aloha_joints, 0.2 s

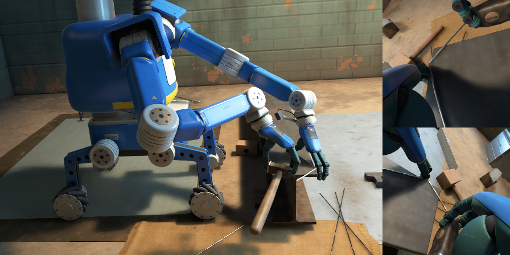R joints 15 60 -32 120 28 -82 67, 485 -298 230, -12 0 -99, 93 -35 -11, 56, tips 14 13 124, 24 78 125, -2 90 126. L joints 68 -7 -63 29 75 -53 -14, 576 -181 172, -25 11 -96, -51 83 23, 96, tips 16 38 105, 21 -130 107, 4 -130 108. Torso joints 20. Base. Camera 379 -1467 784, -12 94 -33, 99 10 -8
[1.181, -0.124, -1.091, 0.503, 1.303, -0.933, -0.246, 1.00, 0.016, 0.038, 0.105, 0.021, -0.130, 0.107, 0.004, -0.130, 0.108, 0.262, 1.041, -0.558, 2.101, 0.495, -1.434, 1.178, 0.58, 0.014, 0.013, 0.124, 0.024, 0.078, 0.125, -0.002, 0.090, 0.126, 0.020, 0.000, 0.000, 0.000]

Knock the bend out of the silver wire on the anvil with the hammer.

[1.147, -0.108, -1.091, 0.531, 1.298, -0.886, -0.256, 1.00, 0.012, 0.033, 0.110, 0.021, -0.130, 0.108, 0.004, -0.131, 0.108, 0.266, 1.034, -0.565, 2.079, 0.487, -1.424, 1.169, 0.43, 0.018, 0.049, 0.116, 0.020, 0.059, 0.121, 0.004, 0.073, 0.123, 0.020, 0.000, 0.000, 0.000]
